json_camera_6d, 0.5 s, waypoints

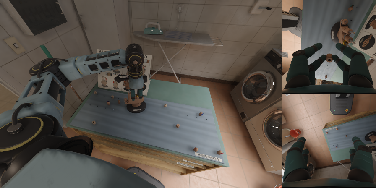R 346 75 167, 0 66 75, -88 -36 31, 112, tips 19 -66 131, 19 66 131, -19 66 131, -19 -66 131. L -22 5 547, 1 65 76, -5 -76 65, 32, tips 19 24 131, 19 -24 131, -19 -14 133, -19 16 134. Base. Head 29 49. Camera 632, 0 -66 -75
{"right": {"position": [0.346, 0.075, 0.167], "rotation": [-0.478, 0.661, -0.578, -0.878, -0.361, 0.314], "gripper": 0.112, "thumb": [0.019, -0.066, 0.131], "index": [0.019, 0.066, 0.131], "middle": [-0.019, 0.066, 0.131], "ring": [-0.019, -0.066, 0.131]}, "left": {"position": [-0.022, 0.005, 0.547], "rotation": [-0.999, 0.042, -0.029, -0.051, -0.755, 0.654], "gripper": 0.032, "thumb": [0.019, 0.024, 0.131], "index": [0.019, -0.024, 0.131], "middle": [-0.019, -0.014, 0.133], "ring": [-0.019, 0.016, 0.134]}, "base": [0.000, 0.000, 0.000], "head": [0.499, 0.853]}

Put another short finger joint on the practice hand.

{"right": {"position": [0.346, 0.075, 0.167], "rotation": [-0.478, 0.661, -0.578, -0.878, -0.361, 0.314], "gripper": 0.112, "thumb": [0.019, -0.066, 0.131], "index": [0.019, 0.066, 0.131], "middle": [-0.019, 0.066, 0.131], "ring": [-0.019, -0.066, 0.131]}, "left": {"position": [-0.041, -0.051, 0.585], "rotation": [-0.991, 0.102, -0.090, -0.136, -0.751, 0.646], "gripper": 0.032, "thumb": [0.019, 0.025, 0.131], "index": [0.019, -0.024, 0.131], "middle": [-0.019, -0.005, 0.130], "ring": [-0.019, 0.006, 0.131]}, "base": [0.000, 0.000, 0.000], "head": [0.498, 0.853]}
